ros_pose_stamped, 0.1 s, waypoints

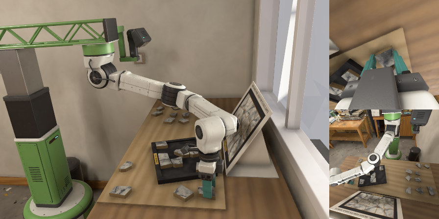R 819 -408 32, 0 0 -100, -23 -97 0, 51. Base. Camera 809 -1149 605, -16 92 -35, 99 14 -7
pose: {position: {x: 0.8193, y: -0.4082, z: 0.0320}, orientation: {x: -0.993, y: 0.117, z: 0.001, w: 0.001}}
gripper: {position: 0.0510}
base: {forward: 0.0000, left: 0.0000, turn_left: 0.000}

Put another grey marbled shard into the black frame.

pose: {position: {x: 0.8189, y: -0.4089, z: 0.0475}, orientation: {x: -0.993, y: 0.118, z: 0.000, w: 0.004}}
gripper: {position: 0.0416}
base: {forward: -0.0004, left: 0.0005, turn_left: -0.001}
